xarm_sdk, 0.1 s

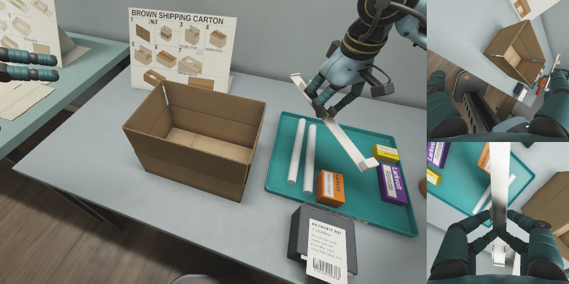R 478 -254 241, 10 -4 -99, -29 95 -7, 22, tips 19 -17 130, 19 21 131, -19 7 127, -19 -7 127. L 372 301 330, 33 -47 -82, 28 -78 56, 112, tips 19 87 118, 19 -86 119, -19 -88 118, -19 88 118. Base. Head 0 52. Camera 128 0 547, 62 0 -79, 0 -100 0
right.set_servo_cartesian([477.6, -254.4, 241.4, -176.0, 4.6, -162.8])
right.set_gripper_position(167)
right.move_thumb(18.6, -17.4, 130.4)
right.move_index(18.6, 20.8, 130.9)
right.move_middle(-18.6, 7.1, 127.1)
right.move_ring(-18.6, -6.7, 127.1)
left.set_servo_cartesian([371.6, 300.7, 329.9, 145.9, -7.2, 24.7])
left.set_gripper_position(850)
left.move_thumb(18.5, 86.8, 118.3)
left.move_index(18.6, -86.4, 118.5)
left.move_middle(-18.6, -87.7, 118.1)
left.move_ring(-18.6, 87.7, 118.1)
base.move(0.0, 0.0, 0.0)
head.move(-0.1, 51.7)

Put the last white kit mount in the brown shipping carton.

right.set_servo_cartesian([485.3, -166.0, 272.0, -178.4, 7.8, -147.2])
right.set_gripper_position(55)
right.move_thumb(18.6, -9.4, 128.4)
right.move_index(18.6, 5.3, 125.9)
right.move_middle(-18.6, 6.6, 126.6)
right.move_ring(-18.6, -5.9, 126.4)
left.set_servo_cartesian([371.5, 300.9, 329.9, 145.8, -7.2, 24.7])
left.move_thumb(18.5, 87.4, 117.8)
left.move_index(18.6, -88.0, 118.2)
left.move_middle(-18.6, -88.0, 117.9)
left.move_ring(-18.6, 88.0, 117.9)
base.move(0.0, 0.2, 0.0)
